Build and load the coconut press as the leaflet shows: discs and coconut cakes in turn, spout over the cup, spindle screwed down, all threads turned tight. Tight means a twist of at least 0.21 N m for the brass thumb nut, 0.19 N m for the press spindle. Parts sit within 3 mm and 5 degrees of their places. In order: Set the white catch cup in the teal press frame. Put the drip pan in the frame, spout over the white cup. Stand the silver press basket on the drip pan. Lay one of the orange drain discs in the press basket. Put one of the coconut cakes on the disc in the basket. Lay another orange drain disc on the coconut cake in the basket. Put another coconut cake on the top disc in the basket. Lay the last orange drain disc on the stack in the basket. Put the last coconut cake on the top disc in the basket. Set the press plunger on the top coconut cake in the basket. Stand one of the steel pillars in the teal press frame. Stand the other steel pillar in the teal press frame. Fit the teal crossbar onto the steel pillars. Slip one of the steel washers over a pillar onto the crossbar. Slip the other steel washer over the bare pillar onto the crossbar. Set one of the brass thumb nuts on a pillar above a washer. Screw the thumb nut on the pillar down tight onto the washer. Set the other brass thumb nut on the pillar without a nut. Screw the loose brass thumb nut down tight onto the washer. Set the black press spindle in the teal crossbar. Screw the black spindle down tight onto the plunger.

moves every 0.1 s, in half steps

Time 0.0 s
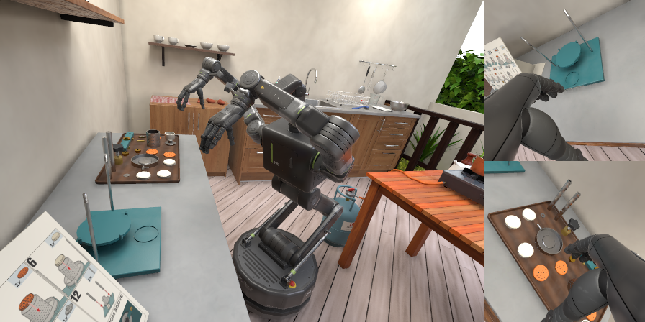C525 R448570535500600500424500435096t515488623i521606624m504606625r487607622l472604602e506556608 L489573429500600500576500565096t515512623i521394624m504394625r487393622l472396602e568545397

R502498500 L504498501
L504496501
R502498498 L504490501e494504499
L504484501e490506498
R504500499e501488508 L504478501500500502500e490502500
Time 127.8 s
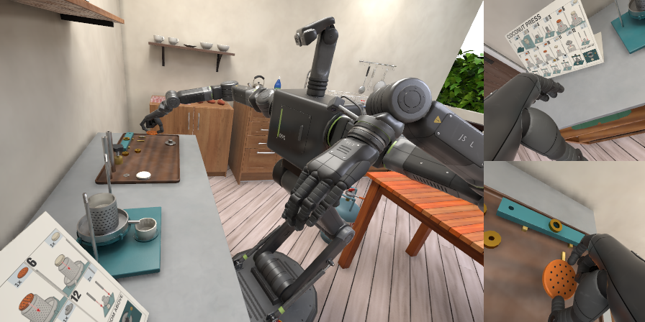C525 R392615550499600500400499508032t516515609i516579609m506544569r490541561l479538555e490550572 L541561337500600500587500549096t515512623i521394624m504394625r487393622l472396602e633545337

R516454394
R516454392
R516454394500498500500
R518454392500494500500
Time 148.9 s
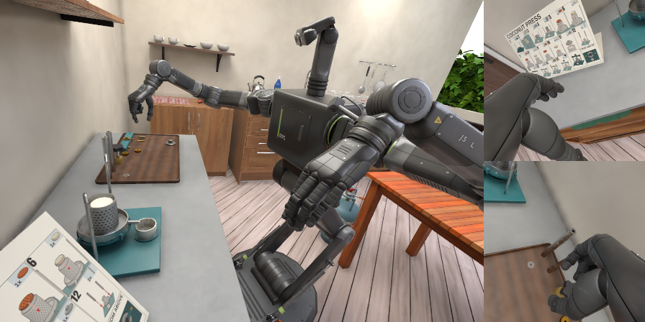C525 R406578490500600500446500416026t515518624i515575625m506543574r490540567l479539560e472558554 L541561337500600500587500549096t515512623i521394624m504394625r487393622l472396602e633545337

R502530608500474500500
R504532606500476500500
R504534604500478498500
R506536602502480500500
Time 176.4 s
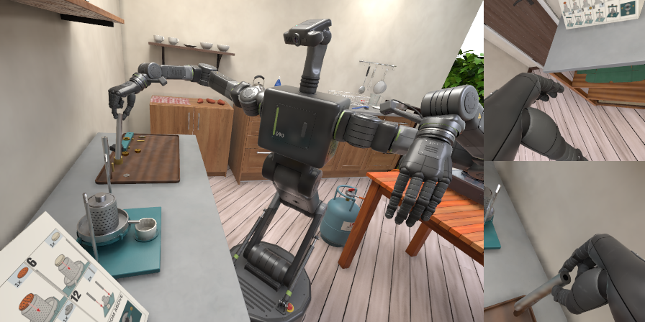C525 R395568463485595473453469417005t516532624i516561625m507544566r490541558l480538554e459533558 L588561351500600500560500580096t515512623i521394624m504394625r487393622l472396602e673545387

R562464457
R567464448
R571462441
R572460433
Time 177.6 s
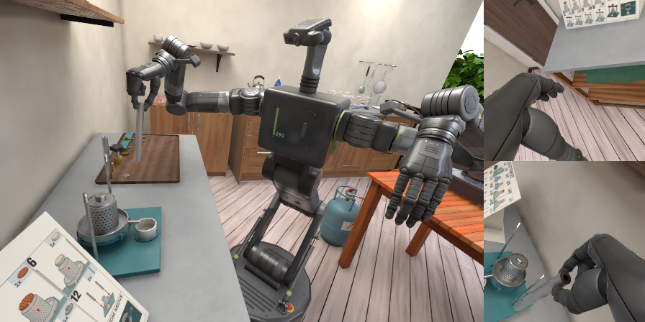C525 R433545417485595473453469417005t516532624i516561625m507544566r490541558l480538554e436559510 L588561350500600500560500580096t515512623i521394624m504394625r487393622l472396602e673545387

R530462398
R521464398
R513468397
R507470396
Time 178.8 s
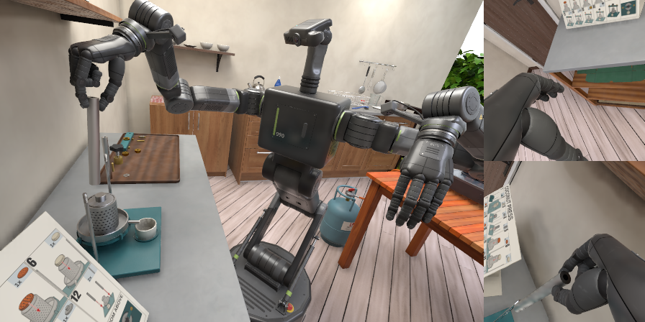C525 R433532360485595474454470417005t516532624i516561625m507544566r490541558l480538554e449542455 L589561350500600500560500580096t515512623i521394624m504394625r487393622l472396602e673545387

R487506479
R492506488
R496506494
R498506499
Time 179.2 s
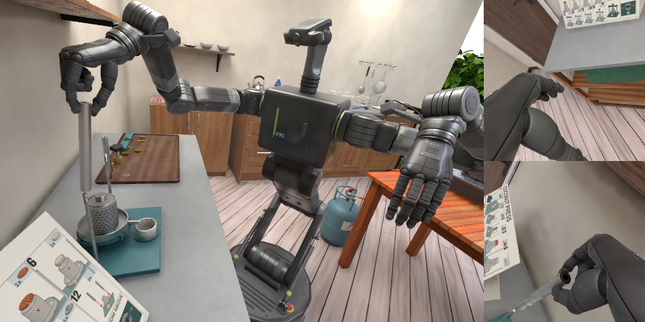C525 R432533357485595473454469417005t516532624i516561625m507544566r490541558l480538554e451542453 L588561350500600500560500580096t515512623i521394624m504394625r487393622l472396602e673545387

hold
R498500504
hold
hold
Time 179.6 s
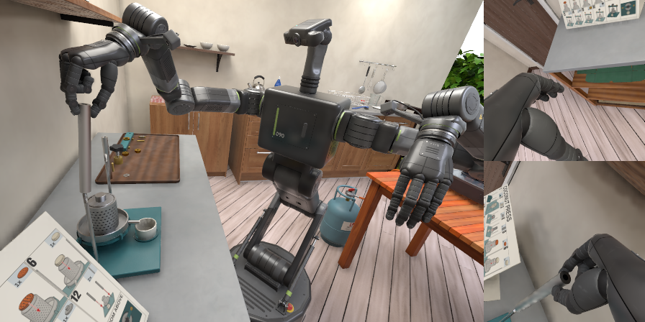C525 R432534357485595473454469417005t516532624i516561625m507544566r490541558l480538554e451543453 L588561350500600500560500580096t515512623i521394624m504394625r487393622l472396602e673545387

hold
hold
hold
R499496508
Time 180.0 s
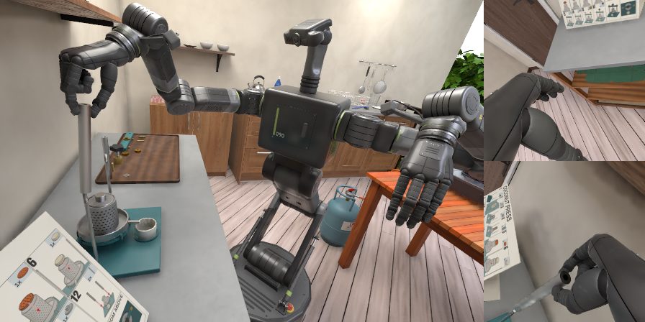C525 R432534357485595473454469417005t516532624i516561625m507544566r490541558l480538554e451543453 L589561350500600500560500580096t515512623i521394624m504394625r487393622l472396602e673545387

R498496510
hold
hold
hold
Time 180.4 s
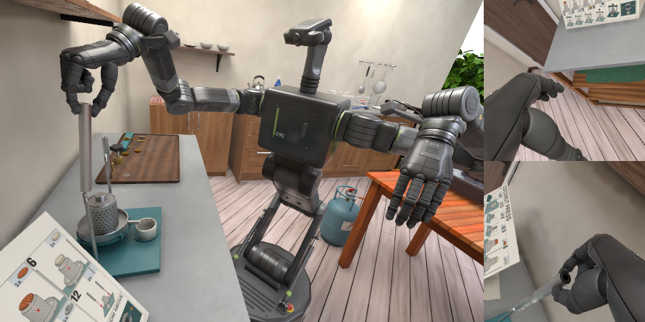C525 R431534358485595473454469417005t516532624i516561625m507544566r490541558l480538554e450543453 L588561350500600500560500580096t515512623i521394624m504394625r487393622l472396602e673545387

hold
hold
R499500502
hold
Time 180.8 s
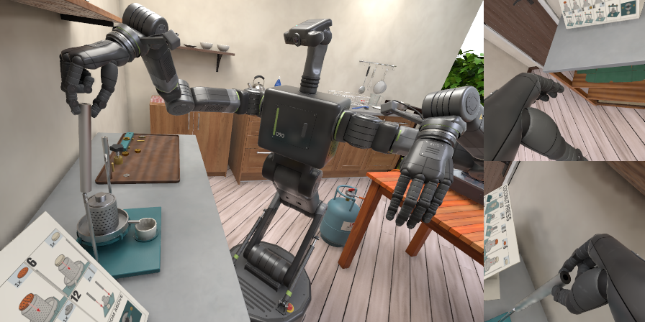C525 R431534357485595473454469417005t516532624i516561625m507544566r490541558l480538554e450543453 L589561350500600500560500580096t515512623i521394624m504394625r487393622l472396602e673545387

R499502502
R500500500
R500502500
hold
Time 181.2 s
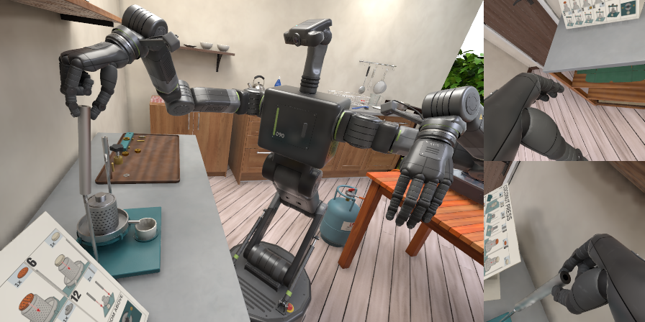C525 R431535357485595473454469417005t516532624i516561625m507544566r490541558l480538554e450544453 L589561350500600500560500580096t515512623i521394624m504394625r487393622l472396602e673545387

R498502504
R498504504
R498504504
R498506504
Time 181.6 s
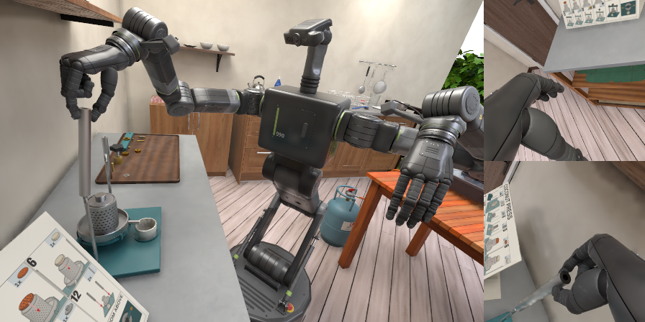C525 R431536357485595473454469417005t516532624i516561625m507544566r490541558l480538554e450544453 L589561350500600500560500580096t515512623i521394624m504394625r487393622l472396602e673545387

hold
hold
hold
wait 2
R496496498
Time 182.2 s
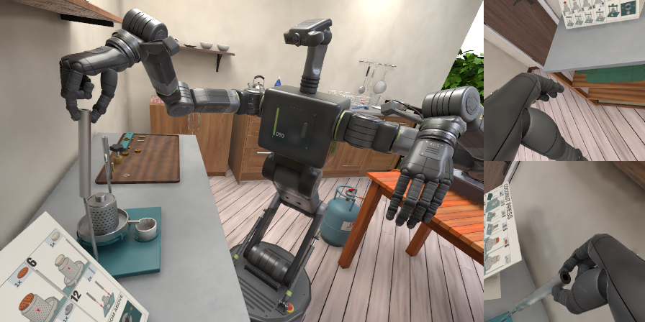C525 R431536357485595473454469417005t516532624i516561625m507544566r490541558l480538554e450545453 L589561350500600500560500580096t515512623i521394624m504394625r487393622l472396602e673545387

R494498493
R489500489
R488500486
R487500486500502500500
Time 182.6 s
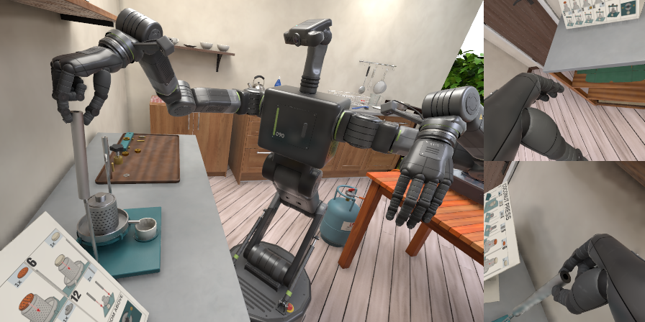C525 R429537353485595473453469417005t516532624i516561625m507544566r490541558l480538554e452544452 L589561350500600500560500580096t515512623i521394624m504394625r487393622l472396602e673545387

R488502486
R491506490
R493506495
R494508498
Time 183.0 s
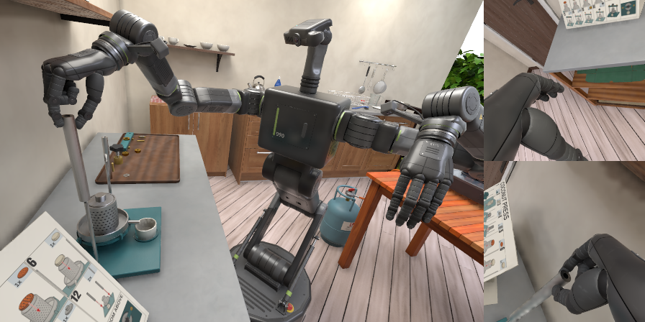C525 R428538351485595473453470417005t516532623i516562625m507544566r490541558l480538554e453543450 L589561350500600500560500580096t515512623i521394624m504394625r487393622l472396602e673545387

R497508501e496502505
R497512501
R498508504
R499506502
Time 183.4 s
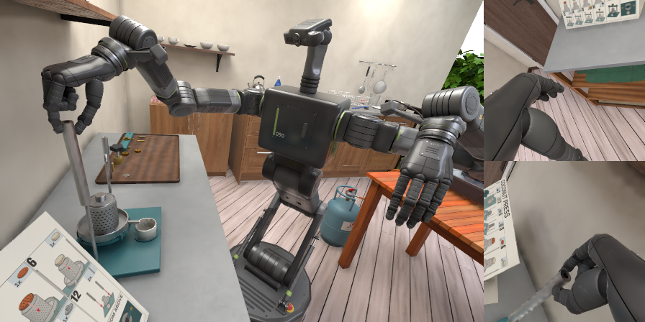C525 R427541351485595474453470417005t516532623i516562625m507544566r490541558l480538554e453544450 L588561350500600500560500580096t515512623i521394624m504394625r487393622l472396602e673545387

R499500502
hold
hold
R502504505
R503512508
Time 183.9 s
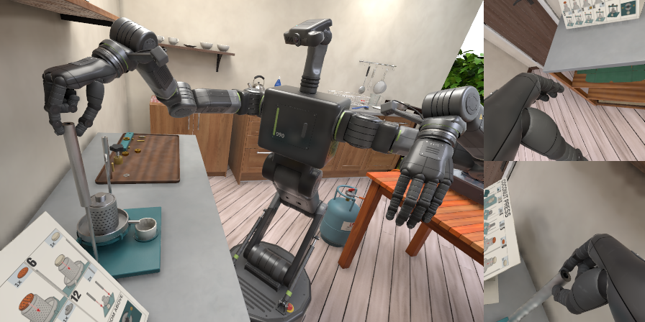C525 R428542351485595473453470417005t516532623i516562625m507544566r490541558l480538554e452544450 L589561350500600500560500580096t515512623i521394624m504394625r487393622l472396602e673545387

R502524512
R502532512
R501546509499498497500
R500556504500498496500
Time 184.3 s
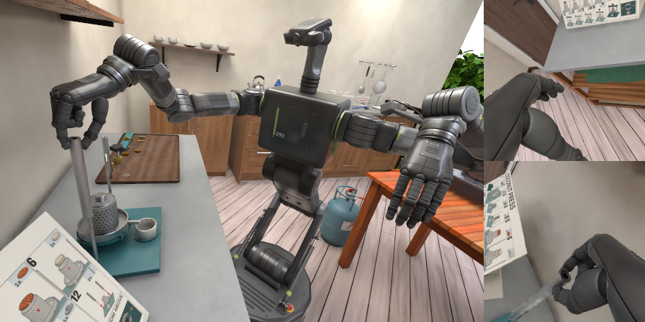C525 R428551352486595473453470417005t516532623i516562625m507544566r490541558l480538554e450550453 L588561350500600500560500580096t515512623i521394624m504394625r487393622l472396602e673545387

R498568504502498486500
R497576503505496478500
R495580502505494474500
R495580502505494472500
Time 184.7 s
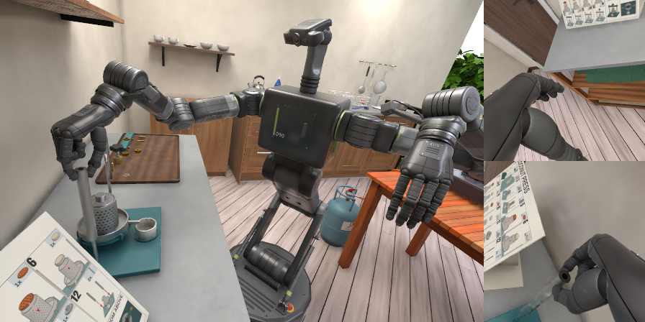C525 R428567352502597476452480415005t516532623i516561625m507544566r490541558l480538554e450558454 L589561350500600500560500580096t515512623i521394624m504394625r487393622l472396602e673545387

R495582502505496472500
R495578502504498476500
R498568504502498486500
R500554504e498522510
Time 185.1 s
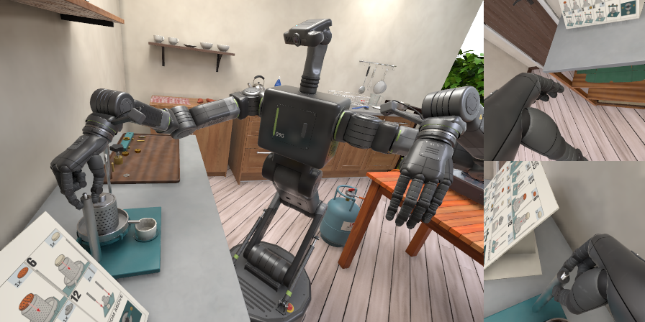C525 R428582352516596479451489413005t515532623i516561625m507544566r490541558l480538554e452565454 L588561350500600500560500580096t515512623i521394624m504394625r487393622l472396602e673545387

R500536504500500500500e497514507
R500520504
hold
hold
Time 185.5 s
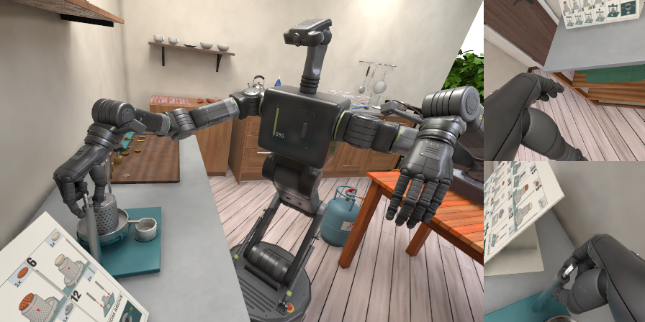C525 R428588352516596479451489413005t515533623i516562625m507544566r490541558l480538554e452568456 L588561350500600500560500580096t515512623i521394624m504394625r487393622l472396602e673545387

hold
R501498503t501505499i501495499l500499500
Rt500499500i500499500l500500501
Ri500501500l500501500
Rt500498500i500501500l500501500
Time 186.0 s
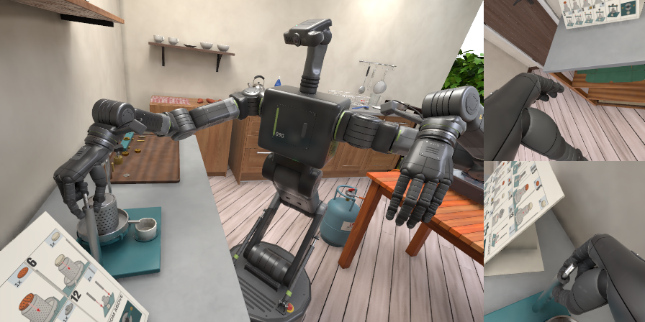C525 R428588352516596479451489413007t515531624i516564626m507544566r490541558l479539554e452568456 L589561350500600500560500580096t515512623i521394624m504394625r487393622l472396602e673545387

Rt500498500i500502500
Rt500497500i500502500
R498498504t500492500i499508499m500500502r500500502l500500502
Ri499507500m500501504r500499504
Rt500494501m499500506
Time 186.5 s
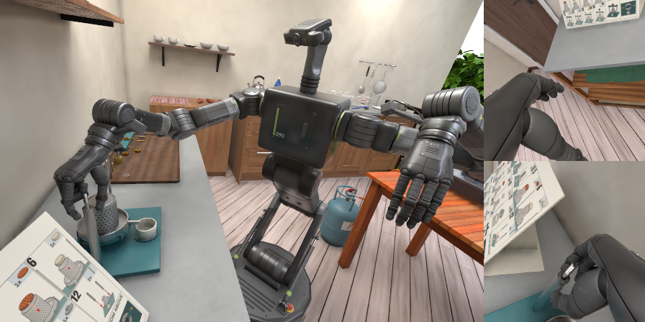C525 R428588352516596479451489413019t514524624i515571625m507544569r491540561l479539556e452568456 L589561350500600500560500580096t515512623i521394624m504394625r487393622l472396602e673545387

Ri500502500m499500506l500500502
R498488504m500500502r500500502
R498474504t501499500m500500502l500500502
R499454502r500500502
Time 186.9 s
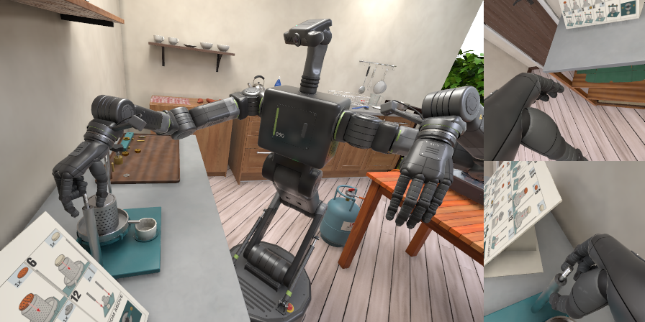C525 R428585352516596479451490413021t515521624i515572625m506543573r491540563l478539558e452566455 L588561350500600500560500580096t515512623i521394624m504394625r487393622l472396602e673545387

R501438503m500500502r500500502l501500502
R500430504r500500502
R497432507l500500501
R491444522499500502500
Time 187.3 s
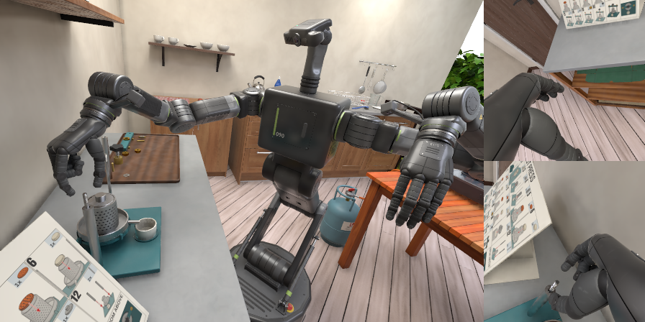C525 R428571353516596479451489413022t515521624i515572625m506543574r491540565l479539559e451560453 L589561350500600500560500580096t515512623i521394624m504394625r487393622l472396602e673545387

R480454548498500504500
R468468576500502506500
R460480594500502506500
R457490601500502506500
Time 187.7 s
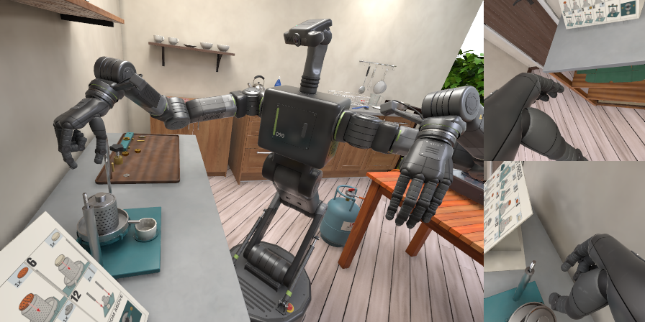C525 R421565368511597478451486414022t515521624i515572625m506543574r491540565l478539559e445560464 L588561350500600500560500580096t515512623i521394624m504394625r487393622l472396602e673545387

R456496603500500506500e466520590
R456500605499500508500e468516595
R456502603499500508500
R457506601499502508500
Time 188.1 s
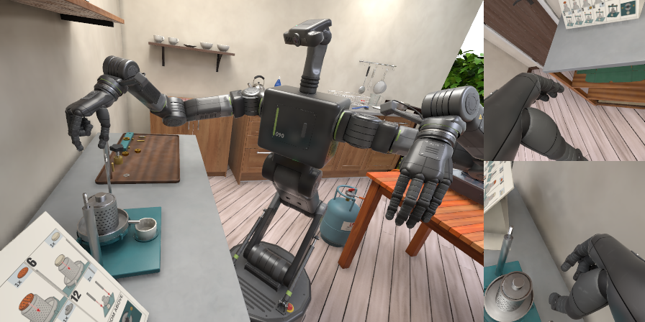C525 R411566390505597477451482415022t515521624i515572625m506543574r491540565l478539559e438565483 L588561350500600500560500580096t515512623i521394624m504394625r487393622l472396602e673545387

R456506603499502508500
R457508601499500508500
R457510601499500508500
R456512603499502508500
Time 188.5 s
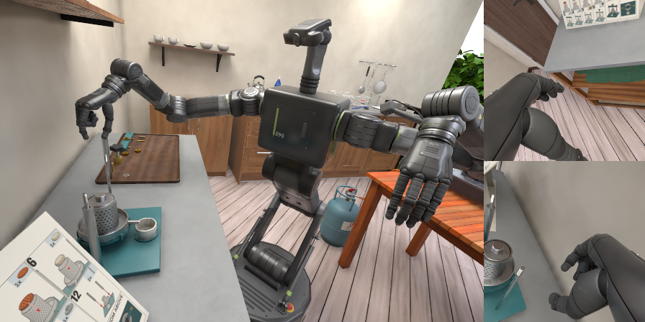C525 R402568411498597476451478415022t515521624i515572625m506543574r491540565l478539559e437567504 L588561350500600500560500580096t515512623i521394624m504394625r487393622l472396602e673545387

R457512601499502508500
R457512601499502508500
R460514600499500508500
R458518599499500508500e527464605
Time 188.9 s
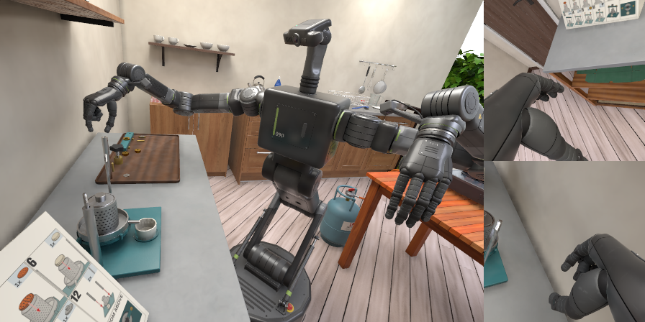C525 R393571433492596474452473416022t515521624i515572625m506543574r491540565l478539559e440565525 L588561350500600500560500580096t515512623i521394624m504394625r487393622l472396602e673545387

R458520599499502508500e531444602
R460520594499502508500e535428593
R463522587500500506500
R469524569498500504500
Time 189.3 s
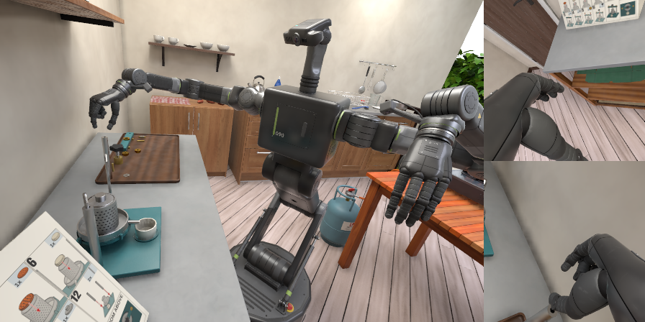C525 R384576452486595473453470417022t515521624i515572625m506543574r491540565l478539559e447550545 L588561351500600500560500580096t515512623i521394624m504394625r487393622l472396602e673545387

R478526547498502504500
R490526524
R497522507
R498514499
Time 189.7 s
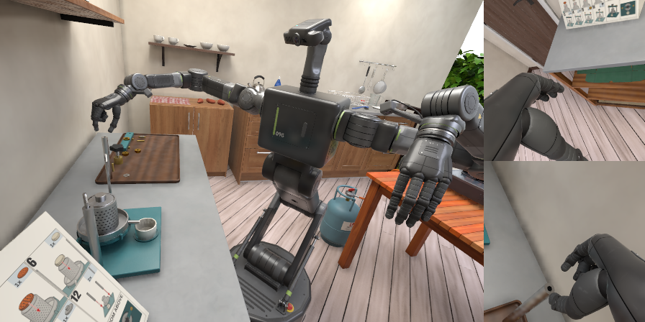C525 R382581457485595473453469417022t515521624i515572625m506543574r491540565l478539559e450539549 L589561351500600500560500580096t515512623i521394624m504394625r487393622l472396602e673545387

hold
hold
hold
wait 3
R500500494
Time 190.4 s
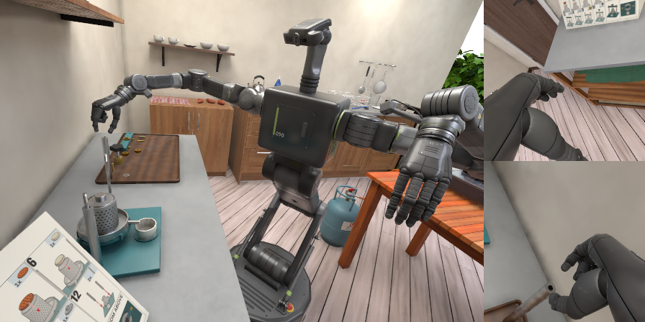C525 R382581457485595473453469417022t515521624i515572625m506543574r491540565l478539559e450539548 L588561351500600500560500580096t515512623i521394624m504394625r487393622l472396602e673545387

hold
hold
hold
R501514498
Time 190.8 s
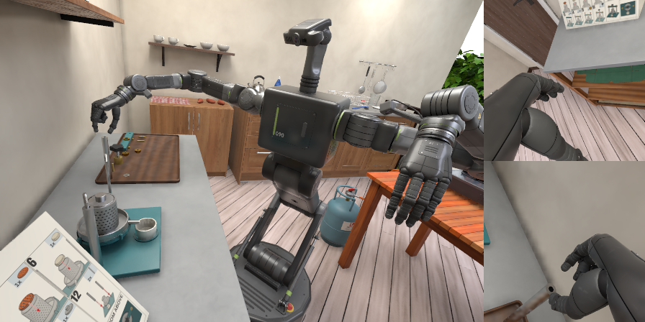C525 R382582456485595473453469417022t515521624i515572625m506543574r491540565l478539559e450540548 L588561351500600500560500580096t515512623i521394624m504394625r487393622l472396602e673545387

R501528498
R501540498
R501540498502500501500
R501532498
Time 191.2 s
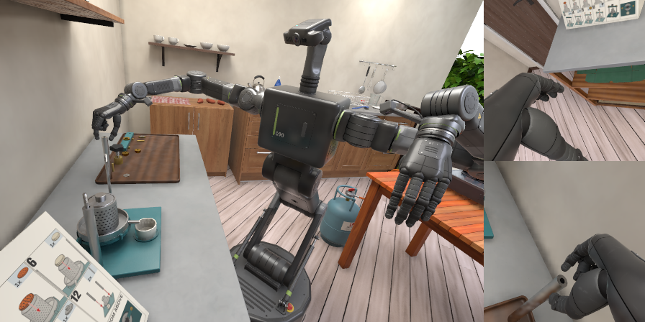C525 R382590456485595473453469417022t515521624i515572625m506543574r491540565l478539559e449541548 L588561351500600500560500580096t515512623i521394624m504394625r487393622l472396602e673545387

R501518498
R500506500
hold
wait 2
Rt500505500i500496500
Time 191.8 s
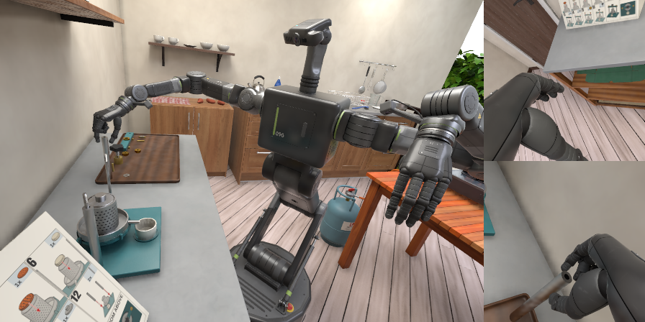C525 R382592456485595473453469417022t515521624i515572625m506543574r491540565l478539559e449542548 L588561351500600500560500580096t515512623i521394624m504394625r487393622l472396602e673545387

hold
Rt500505500i500496500
Rt500504500i500496500
Rt500504500i500496500
Rt500504500i500496500
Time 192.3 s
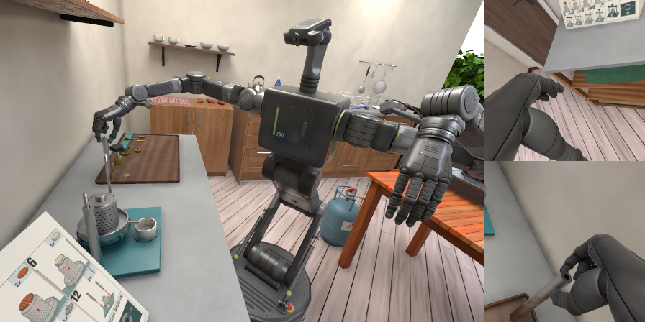C525 R382591456485595473453469417012t515528624i515567625m506543574r491540565l478539559e449542548 L588561351500600500560500580096t515512623i521394624m504394625r487393622l472396602e673545387

Rt500504500i500496500
Rt500504500i500496500
Rt499500500i500499500
Rt500504499i500495499m500500499
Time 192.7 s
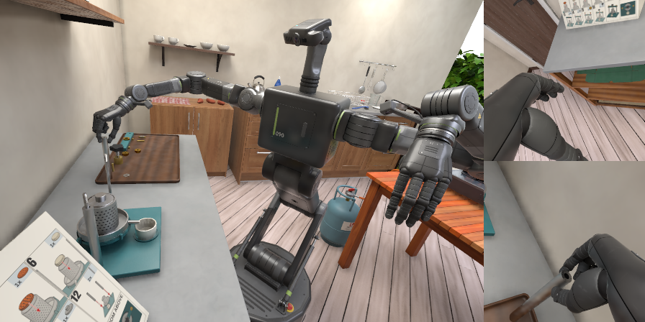C525 R382591456485595473453469417008t515530625i515564626m506543574r491540565l478539559e449542548 L588561351500600500560500580096t515512623i521394624m504394625r487393622l472396602e673545387

Rt500508497i501491497m500500497r499500498l501501498
Rt501511497i501489497r500500497
Rm500500497r500500497l501501497
Rt501512497i502490497m500500497r500500497
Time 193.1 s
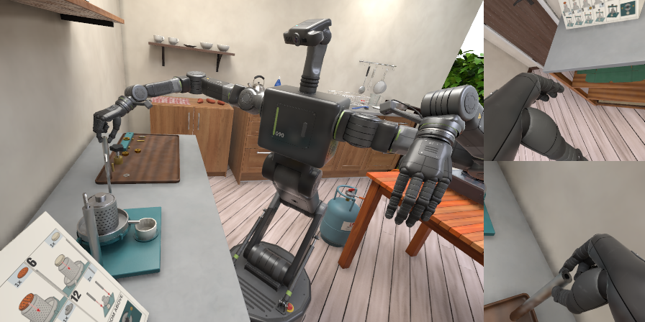C525 R382591456485595474453469417007t515531624i515562625m507544570r490540562l479540556e449542548 L588561351500600500560500580096t515512623i521394624m504394625r487393622l472396602e673545387

Rm500500497r500500497l500500498
Rm500500497r500500497l500500498
Rt501510497i501491497m500500497r500500497l500500498
Rl501499499
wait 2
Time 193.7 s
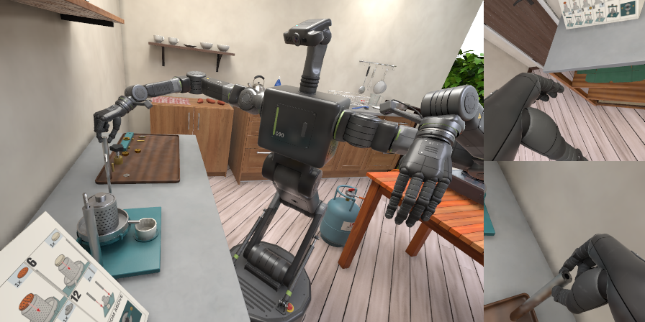C525 R382592456485595474453469417007t515531624i516563625m507544566r490540559l479539554e449542548 L588561351500600500560500580096t515512623i521394624m504394625r487393622l472396602e673545387

Rl501499500
hold
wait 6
R501494498
R501490498
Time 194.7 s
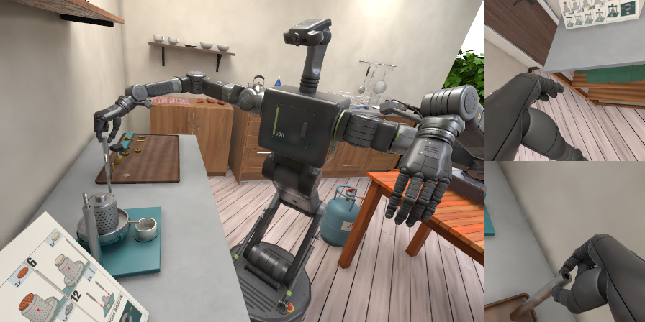C525 R382591456485595474453470417007t515532624i516563625m507544566r491540558l480538554e449542548 L588561351500600500560500580096t515512623i521394624m504394625r487393622l472396602e673545387

R499484497
R501476498
R501470498
R502464496
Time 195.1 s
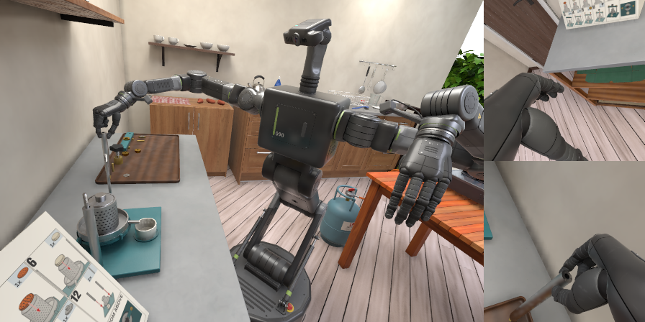C525 R382586456485595474453469417007t515532624i516563625m507544566r491540558l480538554e449541548 L588561351500600500560500580096t515512623i521394624m504394625r487393622l472396602e673545387

R502460494
R506452492
R511448485
R517444475
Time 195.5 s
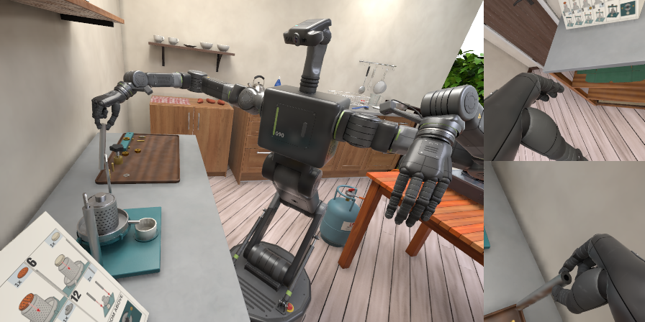C525 R384576454485595474453469417006t515532624i516562625m507544566r491540558l480538554e449540548 L588561351500600500560500580096t515512623i521394624m504394625r487393622l472396602e673545387

R521440465500502500500
R527434457e476580464
R534432449500504500500
R540428441500504500500
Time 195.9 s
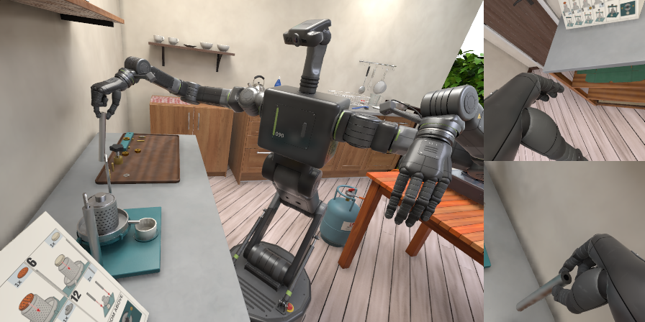C525 R390563445484595474451469418006t515532624i516562625m507544566r491540558l480538554e445554541 L588561351500600500560500580096t515512623i521394624m504394625r487393622l472396602e673545387

R545428434
R548428427500502500500
R552428424500504500500
R552432424500504500500
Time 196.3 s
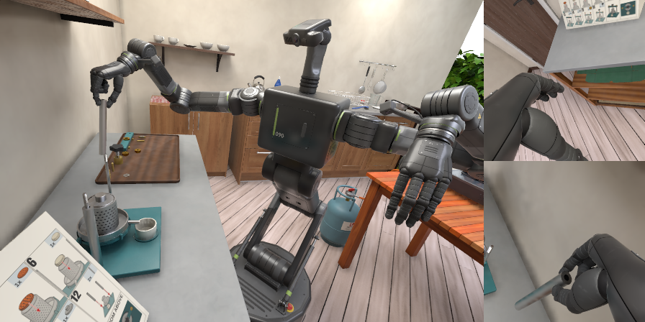C525 R398550432484595474449469419006t515532624i516562625m507544566r491540558l480538554e438561521 L588561351500600500560500580096t515512623i521394624m504394625r487393622l472396602e673545387

R552434424500504500500
R550440428
R549446431499502502500
R544454438499502502500
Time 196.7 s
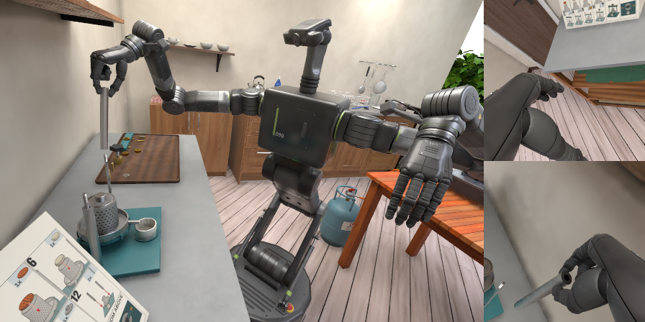C525 R410536415483595474448469421006t515532624i516562625m507544566r491540558l480538554e435556501 L588561350500600500560500580096t515512623i521394624m504394625r487393622l472396602e673545387

R540462445500502500500
R532474455500502500500
R526486463
R517496475
